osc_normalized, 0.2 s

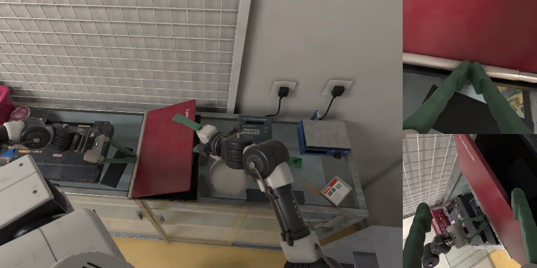R 489 329 1131, -6 82 -57, 10 -56 -82, 124. L 310 457 990, 61 -55 -57, -67 -74 0, 0. Camera 236 -55 1850, 34 42 -85, 76 -65 -1

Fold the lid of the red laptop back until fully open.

[-0.092, 0.071, 0.236, 0.077, 0.004, 0.007, -1.00, 0.000, -0.001, 0.000, 0.000, 0.000, 0.000, 1.00]
